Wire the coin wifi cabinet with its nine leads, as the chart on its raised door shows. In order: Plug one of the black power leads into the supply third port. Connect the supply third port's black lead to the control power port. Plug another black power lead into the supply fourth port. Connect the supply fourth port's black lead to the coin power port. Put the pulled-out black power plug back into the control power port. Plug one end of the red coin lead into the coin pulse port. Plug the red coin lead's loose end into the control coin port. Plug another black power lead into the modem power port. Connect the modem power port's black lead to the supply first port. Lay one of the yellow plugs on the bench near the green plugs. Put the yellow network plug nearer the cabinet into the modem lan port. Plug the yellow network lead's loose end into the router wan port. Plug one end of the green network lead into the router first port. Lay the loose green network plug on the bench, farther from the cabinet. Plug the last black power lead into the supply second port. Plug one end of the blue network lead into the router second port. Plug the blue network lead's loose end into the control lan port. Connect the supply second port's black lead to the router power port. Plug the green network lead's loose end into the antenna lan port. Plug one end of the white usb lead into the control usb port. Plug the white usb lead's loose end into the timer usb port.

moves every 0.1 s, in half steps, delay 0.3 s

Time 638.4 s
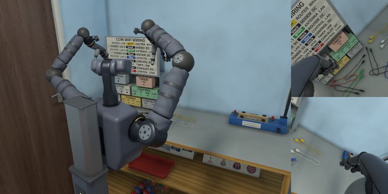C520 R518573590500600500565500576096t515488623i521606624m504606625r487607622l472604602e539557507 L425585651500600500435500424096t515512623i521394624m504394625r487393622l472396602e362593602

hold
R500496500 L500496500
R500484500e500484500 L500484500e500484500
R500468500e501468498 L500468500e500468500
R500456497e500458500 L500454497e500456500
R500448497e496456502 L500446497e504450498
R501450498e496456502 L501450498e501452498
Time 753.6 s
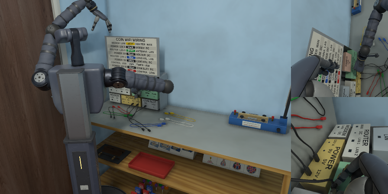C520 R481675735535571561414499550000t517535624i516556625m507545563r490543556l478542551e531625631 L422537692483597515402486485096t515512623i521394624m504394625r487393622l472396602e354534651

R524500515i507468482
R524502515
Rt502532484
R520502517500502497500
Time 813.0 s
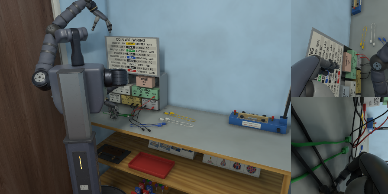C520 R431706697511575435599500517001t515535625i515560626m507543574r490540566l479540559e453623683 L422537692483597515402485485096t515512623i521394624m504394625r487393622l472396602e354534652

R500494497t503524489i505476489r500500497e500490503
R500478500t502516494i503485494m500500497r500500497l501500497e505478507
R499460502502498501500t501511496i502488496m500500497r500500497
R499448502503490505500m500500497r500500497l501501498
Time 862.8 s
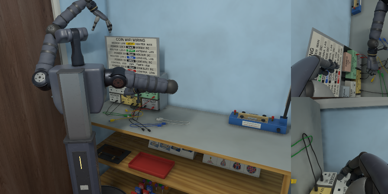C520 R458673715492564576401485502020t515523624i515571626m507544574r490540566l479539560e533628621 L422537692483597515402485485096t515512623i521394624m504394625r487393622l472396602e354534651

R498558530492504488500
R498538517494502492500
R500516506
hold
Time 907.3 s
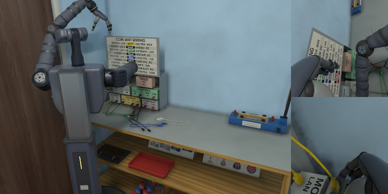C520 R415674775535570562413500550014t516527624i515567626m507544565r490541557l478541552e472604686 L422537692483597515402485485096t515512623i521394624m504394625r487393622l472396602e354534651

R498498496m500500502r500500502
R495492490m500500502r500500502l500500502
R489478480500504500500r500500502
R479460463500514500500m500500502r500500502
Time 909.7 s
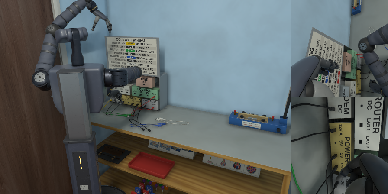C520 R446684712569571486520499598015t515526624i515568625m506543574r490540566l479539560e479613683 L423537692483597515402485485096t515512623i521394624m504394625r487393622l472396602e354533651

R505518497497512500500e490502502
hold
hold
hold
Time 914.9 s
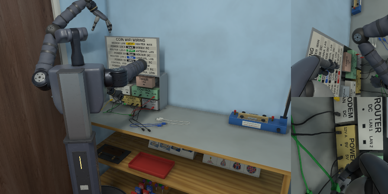C520 R447679712560580503490504599004t515533624i516558626m507545563r490543556l478542551e490597680 L422537692483597515402485485096t515512623i521394624m504394625r487393622l472396602e354534651

R473472553504462501500t502520493i504481492e512472492
R473476556504460501500t503523491i504478490e505474494
R473478556506460500500t503525490i504476489
R473480556507462498500t504528489i502473487
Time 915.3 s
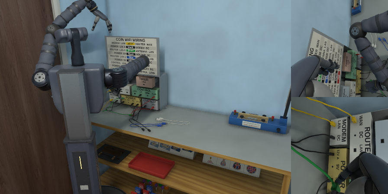C520 R442672724555581521462502592003t515533624i517558625m507545563r490543556l478542551e493591678 L422537692483597515402485485096t515512623i521394624m504394625r487393622l472396602e354534651

R473484556507462495500
R474490557508462494500t506528488i505474487
R477500557508460494500
R493514557508462494500e518528494
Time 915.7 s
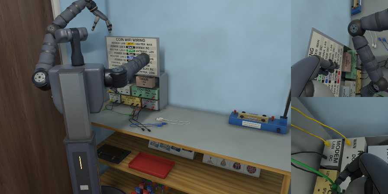C520 R435668736548578539437500578003t513533624i516558625m507545563r490543556l478542551e494588678 L422537692483597515402485485096t515512623i521394624m504394625r487393622l472396602e354533651

R511526555511464494500e522536493
R520532547510470495500e519530493
R521530537505478497500e511524496
R514520523
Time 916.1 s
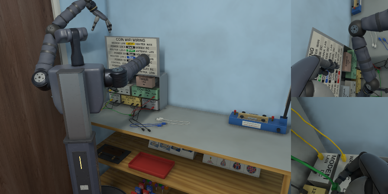C520 R433670749539573556418500557003t514534624i516558625m507545563r490543556l478542551e495592678 L422537692483597515402486485096t515512623i521394624m504394625r487393622l472396602e354534651

R508510512
R502504504t505520493i503480492
Rt504512496i501488496m500501499
Ri502488496
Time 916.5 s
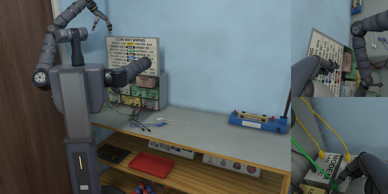C520 R436674755535571562413500549003t514534624i516558625m507545563r490543556l478542551e497595677 L422537692483597515402485485096t515512623i521394624m504394625r487393622l472396602e354534651

R500500500
hold
hold
R503500508501498498500
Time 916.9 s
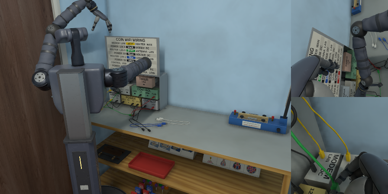C520 R436674756534571562413500549004t517533624i516559626m507546562r490543556l478542551e497595677 L423537692483597515402485485096t515512623i521394624m504394625r487393622l472396602e354534651

R510500516
R509502514500500500500t500512496m500500501
R502500507
R499500507t500514496i503485495
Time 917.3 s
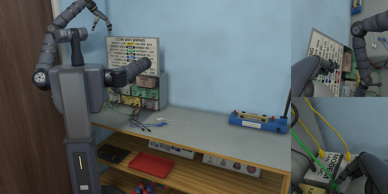C520 R437674757534570562413500548004t517533624i516559626m507546562r490543556l478542551e496596677 L422537692483597515402485485096t515512623i521394624m504394625r487393622l472396602e354534651

R498500506t500517495i503483493
R503502503t500519494i503480492
R508502499t500517494i503482493
R511500496t499512496i502487495
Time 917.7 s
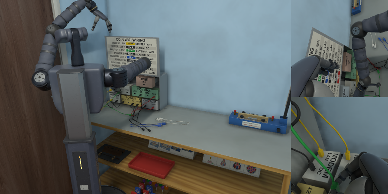C520 R437675758534570562413500549004t517533624i516559626m507546563r490543556l478542551e496596678 L422537692483597515402485485096t515512623i521394624m504394625r487393622l472396602e354534651

R510498498t500515495i503485494
R506496502t501518494i502482493
R502496507t503522492i503480491
R502500507t504524491i504477490
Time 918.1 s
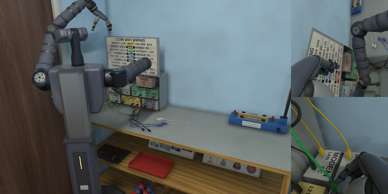C520 R438675758534571562413500549004t515533624i516558625m507546563r490543556l478542551e497596677 L422537692483597515402485485096t515512623i521394624m504394625r487393622l472396602e354534651

R505502507t504527489i505475489
Rt503528488i505474488
Rt503528488
hold
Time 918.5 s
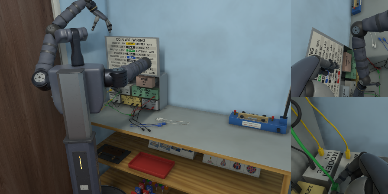C520 R438675758534571562413500548004t515533624i516558625m507546563r490543556l478542551e497596677 L422537692483597515402486485096t515512623i521394624m504394625r487393622l472396602e354534651

hold
R509500514t504533485i506468483
R517500520t504534484i506467482
R520502520
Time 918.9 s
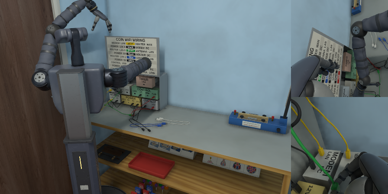C520 R438675758534571562412500548003t515534624i516558625m507546563r490543556l478542551e497596677 L422537692483597515402485485096t515512623i521394624m504394625r487393622l472396602e354534651

R523502520t504534483
R520502523
R519502524
R517504520
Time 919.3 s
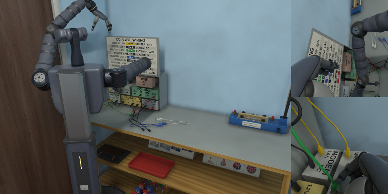C520 R439674760533571562412499548003t516534624i517558625m507546563r490543556l478542551e497596677 L422536691483597515402486485096t515512623i521394624m504394625r487393622l472396602e354534651

R520502517
R521502518
R520502520
R509502511
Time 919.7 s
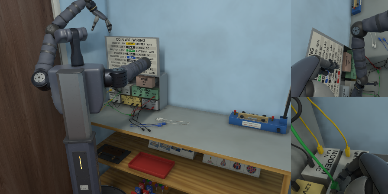C520 R439674761533571562412499548003t517535624i517558625m507546563r490543556l478542551e496596677 L422537691483597515402486485096t515512623i521394624m504394625r487393622l472396602e354534651

R502502501
R502502501
R502500501
hold
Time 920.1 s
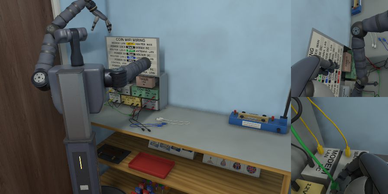C520 R439675761534571562412500548003t517534624i517558625m507546563r490543556l478542551e496596677 L422537692483597515402486485096t515512623i521394624m504394625r487393622l472396602e354534651

hold
Rt503526489i505473487
R503500503t501509497i501491497
Rt500499500i500501500
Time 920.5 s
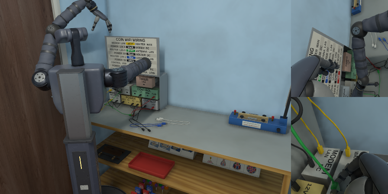C520 R439675760534571562413500549003t516534624i516558625m507546563r490543556l478542551e496596677 L422537692483597515402485485096t515512623i521394624m504394625r487393622l472396602e354534651

Rt500498500i500502500
Rt500497500i500503500
Rt500497500i500503500
Rt500494500i500507500m500498504r500498504l501498503
Rt499495500i499506500m500497505r500499504l500499503
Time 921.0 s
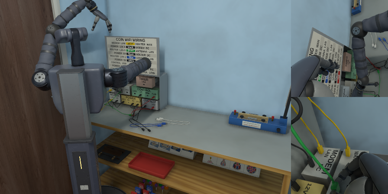C520 R439675761534570562413500549007t516531624i516562626m507546563r490543556l478542551e496596677 L422537692483597515402485485096t515512623i521394624m504394625r487393622l472396602e354534651

Ri499504500m500499505r500498507l500498505
Rm500500506l500499503
Rm500500505r500500503
R497496495m500500505r500500502l500500502
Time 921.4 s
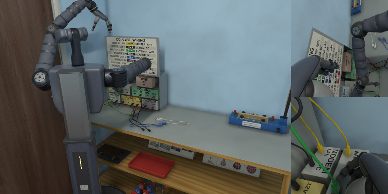C520 R439675761534570562413500549015t516526624i515568626m507543568r490541560l478540555e496596677 L422537692483597515402485485096t515512623i521394624m504394625r487393622l472396602e354534651

R494488489r500500502
R487476478499506502500
R482468466497514503500r500500502l501500501e498472499
R484468454498524506500l501500501e498476499
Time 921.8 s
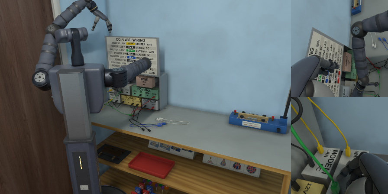C520 R439674760534570562413500549015t515525624i515568626m507543573r490541564l478540558e497595677 L422537692483597515402485485096t515512623i521394624m504394625r487393622l472396602e354534651

R491472447498534509500e497486500
R502484443496538510500l500499501
R513494442495538509500
R520506443495538509500
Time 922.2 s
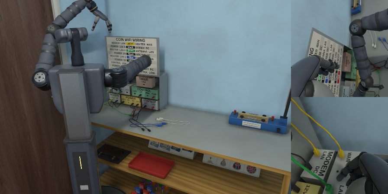C520 R436667750541573555422497563015t515525624i515568626m507543574r490541566l479540559e497591677 L422537692483597515402485485096t515512623i521394624m504394625r487393622l472396602e354533651

R526514446495538509500
R531520450495540509500e504516498
R532522451495540509500e504516498
R532522454496538510500e508516497
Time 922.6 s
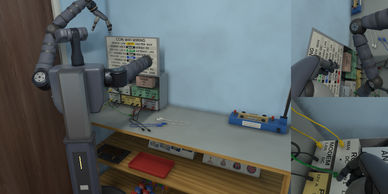C520 R440668738548578540443494582015t515525624i515568626m507543574r490540566l478539560e499593676 L422537692483597515402485485096t515512623i521394624m504394625r487393622l472396602e353533651

R534524455496538510500e508516497
R535526454495538509500
R534526452495538509500
R534526455495538509500
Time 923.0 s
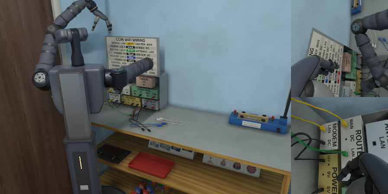C520 R447673727551583523469493595015t515525624i515568626m507543574r490540566l478539560e501597675 L422537692483597515402485485096t515512623i521394624m504394625r487393622l472396602e354533651

R535528456495538509500
R534530458495538509500
R531534458495538509500e509524492
R525540469496534507500e504526495
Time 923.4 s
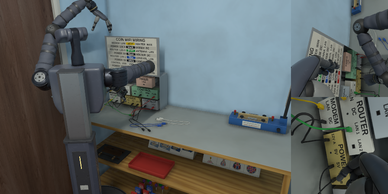C520 R455679717549587506497495600015t515525624i515568626m507543574r490540566l478539560e503602673 L422537692483597515402485485096t515512623i521394624m504394625r487393622l472396602e353533652

R520540480496530507500e500526497
R511532491498522506500e498520499
R505520497499514504500
R500510500
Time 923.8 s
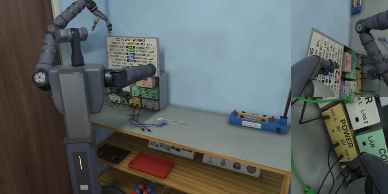C520 R460687709543590491523499597015t515525624i515568626m507543574r490540566l478539560e505608672 L422537692483597515402485485096t515512623i521394624m504394625r487393622l472396602e354534651

hold
hold
hold
R501506498
